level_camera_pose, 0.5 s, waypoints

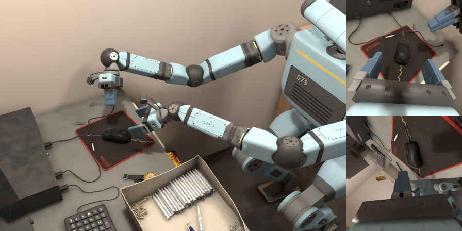R -228 883 1050, 3 69 -72, 31 68 67, 0. L -120 904 962, -87 48 15, 18 0 98, 94. Camera 1009, 1 67 74, 100 -2 0
R443721512503569428531568567000 L470726490413548515518500598094

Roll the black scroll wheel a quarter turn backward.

done
